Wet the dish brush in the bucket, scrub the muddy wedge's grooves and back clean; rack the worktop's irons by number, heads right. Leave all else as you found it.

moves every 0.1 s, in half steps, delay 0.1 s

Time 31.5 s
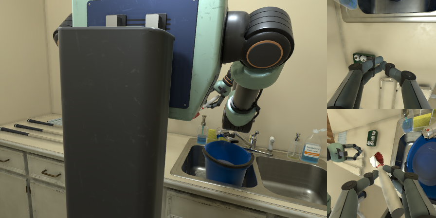C513 R559544497454579540585553494006t500487644i512511646m488509646e562539408 L501573530507597522469524408000t500504644i512496646m488496646e465534445

B474551501
B471555501
B469559500
B467563500
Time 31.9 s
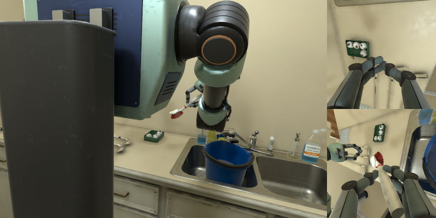C513 R534544494454579540585552494006t500487644i512511646m488509646e540539405 L477573527508597522469524408000t500504644i512496646m488496646e443534442

Lt500499500 B467565500
B465567501
Li500501500 B466566500
Lm500501500 B468561501
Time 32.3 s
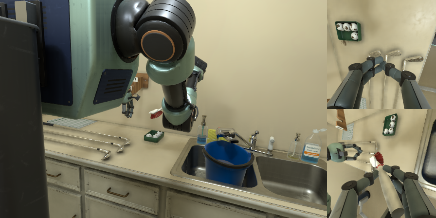C513 R506544489454579540585553494006t500487644i512511646m488509646e510539400 L449573522508597522469524408000t500504644i512496646m488496646e413534437

B470559500
B471556500
B474550500
B478542501
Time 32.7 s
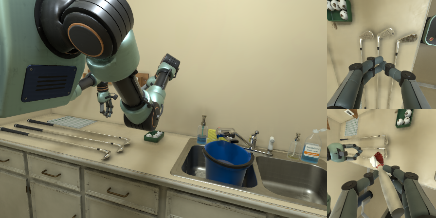C513 R477544485454579540585552494006t500487644i512511646m488509646e483539396 L420573518508597522469524408000t500504644i512496646m488496646e386534433

R503498497500500500500 B481535501
B485528500
B490520500
Lt500499500 B495511500
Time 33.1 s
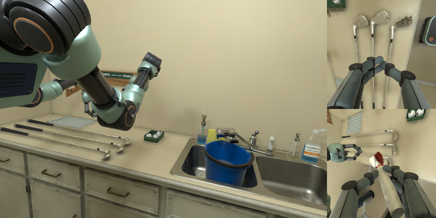C513 R459544483454579540585552494006t500487644i512511646m488509646e466538394 L402573515508597522469524408000t500504644i512496646m488496646e369534430

hold
hold
Li500502499m500502499
hold
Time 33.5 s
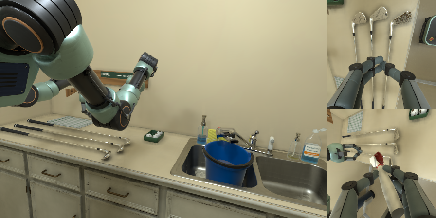C513 R457544483454579540585552494006t500487644i512511646m488509646e463538394 L400573515508597522469524408000t500504645i512496646m488496646e366534430

hold
hold
hold
hold
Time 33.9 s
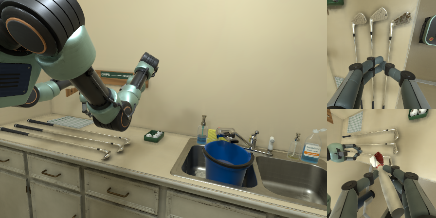C513 R457544482454579540585552494006t500487644i512511646m488509646e463539394 L400573515508597522469524408000t500504645i512496646m488496646e366534430

hold
hold
hold
hold
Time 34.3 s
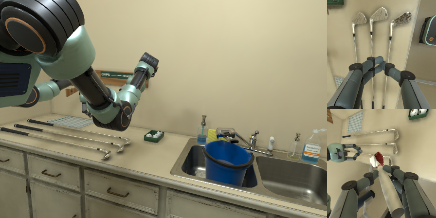C513 R457544482454579540585552494006t500487644i512511646m488509646e463539394 L400573515508597522469524408000t500504645i512496646m488496646e365534430

R498502496 L498504496
R498514496e500514503 L498514496e499512504
R500530497e502530504 L500528497i500501500m500501500e501528506
R498542499e502542504 L500542497e501540506
